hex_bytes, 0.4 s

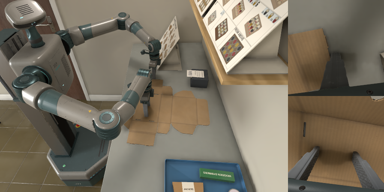R -21 831 753, 2 100 0, 15 0 99, 79. L 32 833 1077, -3 100 3, 25 -2 97, 0. Base. Camera 845, -3 69 72, 100 5 0

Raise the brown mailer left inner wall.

80080080080080080061E81C7ED7E783565F7EFFFF800800800
